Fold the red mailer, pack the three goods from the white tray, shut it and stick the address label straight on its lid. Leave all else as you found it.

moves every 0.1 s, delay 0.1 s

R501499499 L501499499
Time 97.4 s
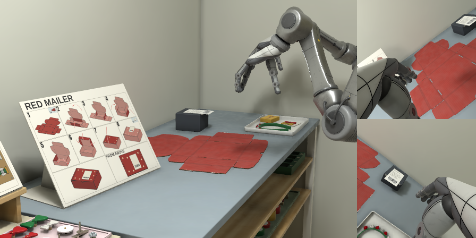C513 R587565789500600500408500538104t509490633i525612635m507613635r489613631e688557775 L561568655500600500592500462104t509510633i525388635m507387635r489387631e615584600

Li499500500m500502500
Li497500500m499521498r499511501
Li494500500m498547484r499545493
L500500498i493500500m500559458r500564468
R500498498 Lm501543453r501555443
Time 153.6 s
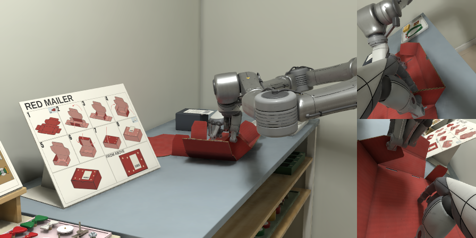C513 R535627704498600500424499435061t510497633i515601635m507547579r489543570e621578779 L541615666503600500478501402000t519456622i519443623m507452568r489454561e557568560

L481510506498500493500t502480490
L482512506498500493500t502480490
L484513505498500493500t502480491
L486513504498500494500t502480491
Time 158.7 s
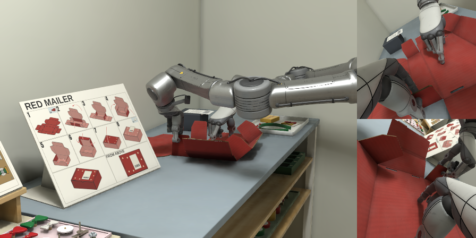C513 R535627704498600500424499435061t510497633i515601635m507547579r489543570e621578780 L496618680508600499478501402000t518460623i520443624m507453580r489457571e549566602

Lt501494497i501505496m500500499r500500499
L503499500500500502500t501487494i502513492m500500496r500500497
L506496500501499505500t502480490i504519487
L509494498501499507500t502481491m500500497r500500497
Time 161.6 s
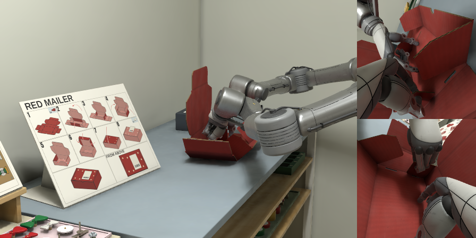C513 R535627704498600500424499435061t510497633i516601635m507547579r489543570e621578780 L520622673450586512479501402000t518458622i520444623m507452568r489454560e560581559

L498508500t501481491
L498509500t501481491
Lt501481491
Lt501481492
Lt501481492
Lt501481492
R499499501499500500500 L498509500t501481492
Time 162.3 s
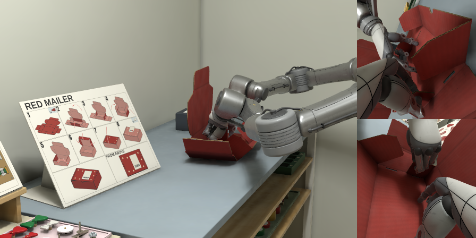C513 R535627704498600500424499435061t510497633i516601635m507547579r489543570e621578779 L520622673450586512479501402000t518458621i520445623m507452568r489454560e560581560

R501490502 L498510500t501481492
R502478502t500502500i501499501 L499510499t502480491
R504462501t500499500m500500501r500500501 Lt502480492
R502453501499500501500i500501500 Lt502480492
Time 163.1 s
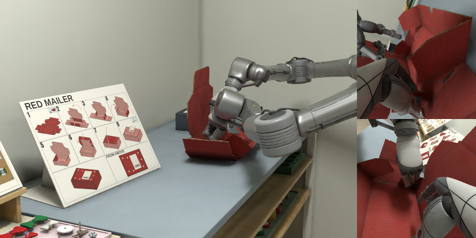C513 R536610706498600499424498435058t510500634i516602636m507547580r489543571e621569782 L520623674451586512478501402000t518459621i520445622m507452568r489454560e560581559

R501495500 Lt502480492
R503482502499498501500 Lt502480492
R508474506497496503500 Lt502480492
R518480516494492505500 Lt502480492
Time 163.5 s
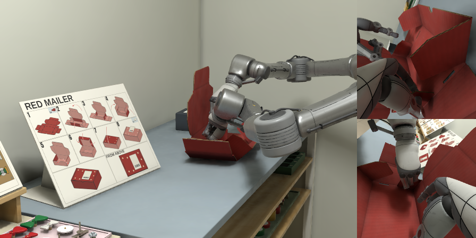C513 R537604706496600497426495433058t510500634i516602635m507547580r489543571e622566784 L520623674451586512478501402000t518459621i520445622m507452568r489454560e560581559

R528492526490489507500 Lt502480492
R535502534486487509500 Lt502480492
R538508538485485510500 Lt502480492
R538511539484484510500 Lt502480492
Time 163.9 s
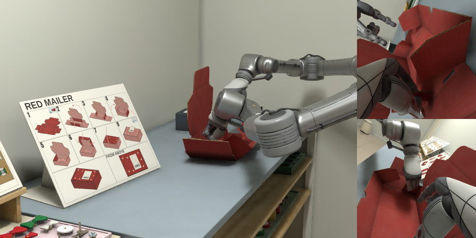C513 R550603718486597479441475423058t510500634i516602635m507547580r489543571e644568796 L520623674450586512478501402000t518459621i520445622m507452568r489454560e560581559

R538511538484484509500 Lt502480492
R538511538484484509500 Lt502480492
R534510533486486509500 Lt502480492
R520506520491491505500 Lt502480492
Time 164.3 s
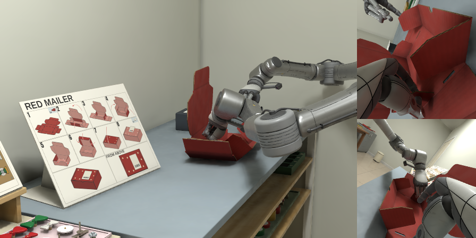C513 R566607734478586454465449421058t510500634i516602635m507547580r489543571e665577800 L520623674450586512479501402000t518459621i520445622m507452568r489454560e560581559

Lt502480492
Lt502480492
Lt502480492
Lt502480492
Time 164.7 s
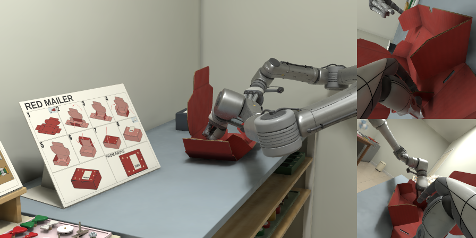C513 R567607734480586453466448421058t510500634i516602635m507547580r489543571e666579800 L520623674450586512478501402000t518459621i520445622m507452568r489454560e560581559

R500500500500500500500 Lt502480492
R500501499 Lt502480492
Lt502480492
Lt502480492
R499500499 Lt502480492
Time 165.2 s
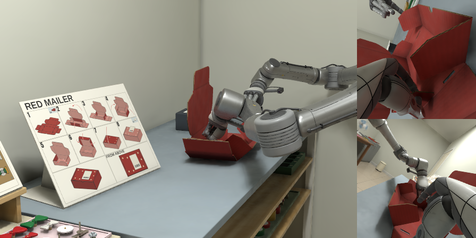C513 R567607734480586452466448421058t510500634i516602635m507547580r489543571e666579800 L520623674450586512478501402000t518459621i520445622m507452568r489454560e560581559

Lt502480492
Lt502480492
Rt501505501i501506499m500500503 Lt502480492
Rt504524503i506522493m499502523r500499512 Lt502480492
Rt510557497i512542480m498540553r498513542 Lt502480492
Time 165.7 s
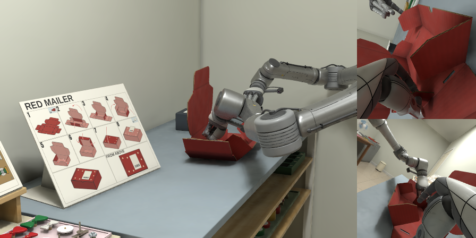C513 R566608734480586452466448421057t511502635i516605635m507547582r489543572e666579800 L520623674450586512479501402000t518459621i520445622m507452568r489454560e560581559

Rt514576485i516546471m498597542r492562557 Lt502480492
Rt513566479i513530477m501617502r487608526 Lt502480492
Rt508539482i510515484m502585472r488603487 Lt502480492
Ri505506491m502531477 Lt502480492
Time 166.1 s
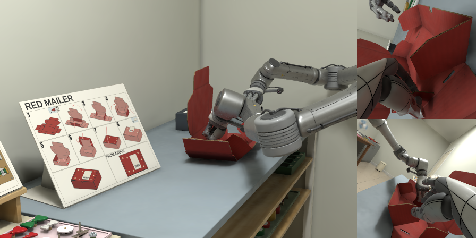C513 R566608734480586452466448421056t524579622i533653607m505652624r479624629e666579800 L520623674450586512479501402000t518459621i520445622m507452568r489454560e560581559

Rm500508490r498519481 Lt502480492
Lt502480492
Lt502480492
R500515499 Lt502480492
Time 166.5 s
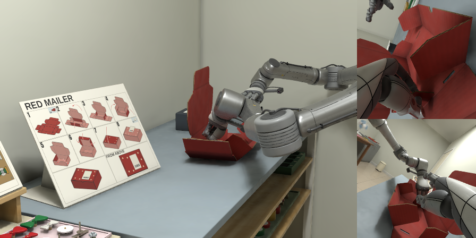C513 R566608734480586452466448421058t526588616i537657600m506667609r475660601e666579800 L520623674450586512478501402000t518459621i520445622m507452568r489454560e560581559

R500537499 Lt502480492
R499548500e499526492 Lt502480492
R497544501e497522492 Lt502480492
R494532501e493516493 Lt502480492
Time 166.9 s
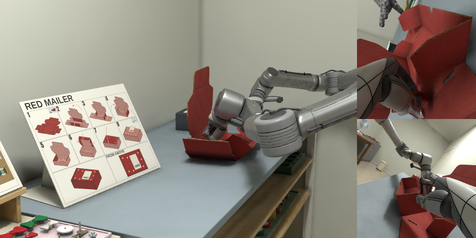C513 R566622734480585452466448421058t526588616i537657600m506667608r475660601e666588797 L520623674450586512479501402000t518459621i520445622m507452568r489454560e560581559

R489521502 Lt502480492
R484512505m500503496 Lt502480492
R481508506i500499502 Lt502480492
R480508506m501502497 Lt502480492
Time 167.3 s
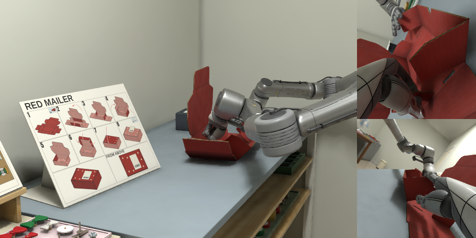C513 R560630736480585451466447422060t526588616i537660596m506670606r475660601e661592794 L520623674450586512479501402000t518459621i520445622m507452568r489454560e560581559

R481510506m500500499 Lt502480492
R485512503i500495507 Lt502480492
R490512501i500494509m500501499 Lt502480492
R494512499i501493510 Lt502480492
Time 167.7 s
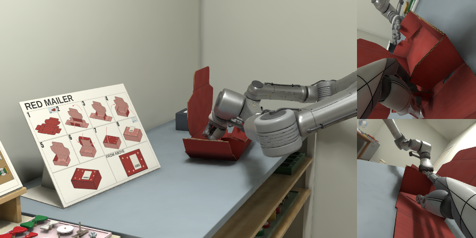C513 R554633737480585451466447422060t526588616i535662595m506667609r475660601e654595791 L520623674450586512478501402000t518459621i520445622m507452568r489454560e560581559

R498513497i502492512 Lt502480492
R500511496i504490514 Lt502480492
Ri504488516 Lt502480492
Ri506487517 Lt502480492
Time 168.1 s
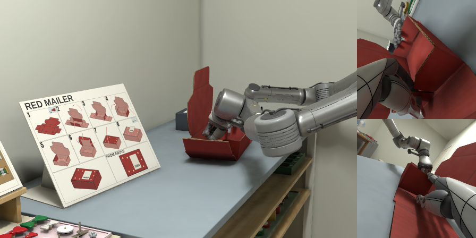C513 R552635737479584450465446423061t526588616i531663594m506670606r476661599e654597790 L520623674450586512478501402000t518459621i520445622m507452568r489454560e560581559

Ri507487517r498498503 Lt502480492
Ri508486517 Lt502480492
Ri510486517r498497504 L500500500500500500500t502482492i503516490
Ri511485517r498496505 L500502499t501492497i502508496
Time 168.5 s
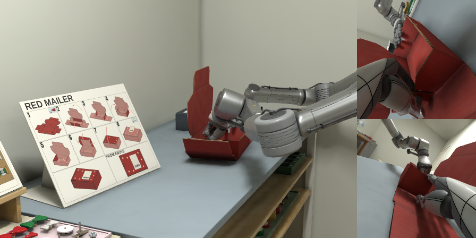C513 R552635737479584450465445424060t526588616i529660598m506670606r477662598e654597790 L520622674451586512478501402000t518459621i520445623m507452568r489454560e560581559

Ri512485516r497496505 L499505499499500500500t500501500i500500499
R504508499i511487512r496494507 L500505498498499499500i500499500
Ri512488511 L500503498t500501500i499499500
Ri513489510 L500498499t500501500
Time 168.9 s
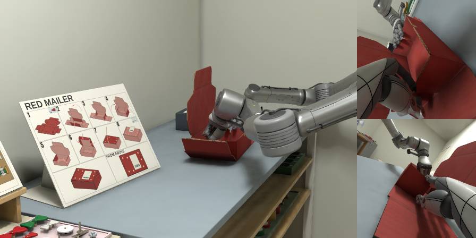C513 R552635737479584450465445424058t526588616i533656603m506670606r477661599e654597790 L520623673451587511479500402000t518460622i521444623m507452568r489454560e560581560

Ri514489509r496495506 L501494499t500502500i500498500
Ri513489510r496494507 L508482498t499506500i499493500m500501502r500501502
Ri511489509 L517467496t498510500i497486500m500501506r500501505
Ri510490508r496493509 L519459492501501498500t498512501i497485501m500500506r500501506
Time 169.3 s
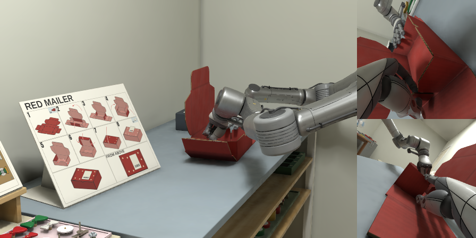C513 R552635737479584450465445424058t526588616i538657602m506670606r476662598e654597790 L522619673451587511479500402002t517464622i520439623m507452569r489454561e559577558

Rr496493509 L514462487501502494500t498512501i498486501m500500507r500501506
Ri509490508r497493509 L502468480502502489500m500500506r500501506
Ri509491507r498492510 L493473475503503485500t499504500m499501505r500501505
Ri509492506r498491511 L487476472504504482500t500500499
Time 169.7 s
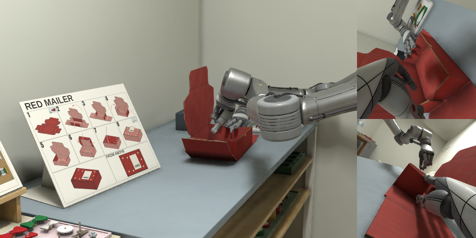C513 R552634737478583449465445424058t526588616i538656603m506670606r474662598e654597790 L527604667460591514477505403023t515477622i517423624m507453578r489456569e560565550

Ri509492505 L485477470504504481500t500499500m500500502
Ri508493504 L485481469504504481500
Ri508494503r498491510 L485487467504504482500
Ri508495502 L486498465504504484500
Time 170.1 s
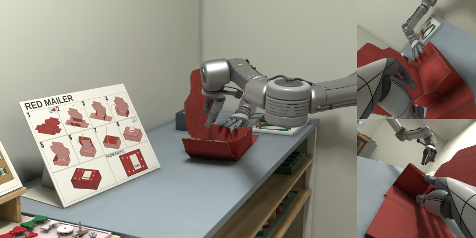C513 R552635737478583449466445424058t526588616i540656601m506670606r476661600e654597790 L521596653488597522474518405022t515476622i517423624m507453580r489456571e563559545

Ri506495504r497491510 L486508463504503487500
Ri505495505 L486517460504503488500
Ri504494507 L486523457504503489500
Ri503494508 L490519467503502492500e503511497
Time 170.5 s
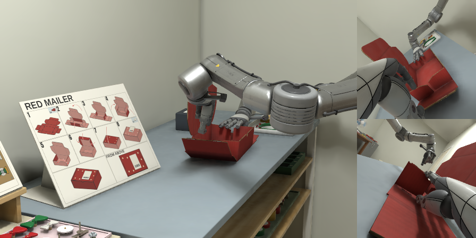C513 R552635737478584450467445423059t526588616i542658598m506670606r476660601e654597790 L517600639503596527474527408022t515476622i517423624m507453580r489456571e566565541

Rr496492509 L495510485501501496500
Ri502492510
Ri501492511
Ri500491511
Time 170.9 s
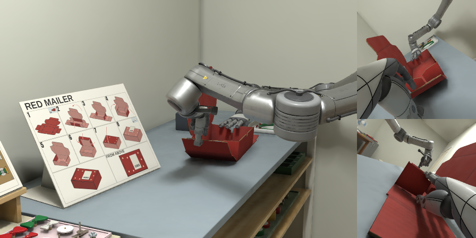C513 R552635737478584450467445423060t526588616i539659598m506670606r476660600e654597790 L515604633509595529474530408022t515476622i517423624m507453580r489456571e567566540

Ri501491511
Ri502491511r496492510 L500500499
hold
hold
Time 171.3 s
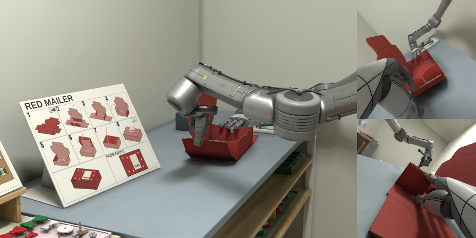C513 R552635737478584450467445423059t526588616i536658600m506670606r475661599e654597790 L515604633509595529474530408022t515476622i517423624m507453580r489456571e567565540

hold
Ri505492509
Ri506492508r496490511
L501505501
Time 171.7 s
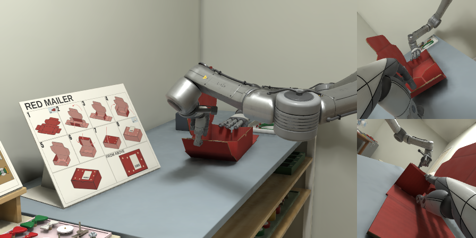C513 R552634737478584450467445423059t526588616i535657601m506670606r476660601e654597790 L515604633509595529474530408022t515476622i517423624m507453580r489456571e567565540

Ri507492508r496490511 L502523503
Ri508493507 L503537507502500499500
Ri508493506 L506533515507500497500
Ri508494504r495493508 L507520522512500496500
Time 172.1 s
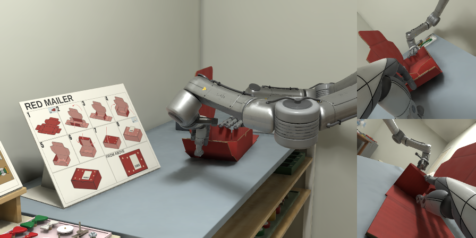C513 R552634736478583450467445423058t526588616i535657602m506670606r476659602e654597790 L517616637511593535475537411021t515476622i518426623m507453580r489456571e567573542

L509509527513500496500i499496501e501523509
Ri509494504 L510502529511500497500e498516510
Ri509495503 L510492531i499496501
Ri509496502 L510486531502500500500i499497501
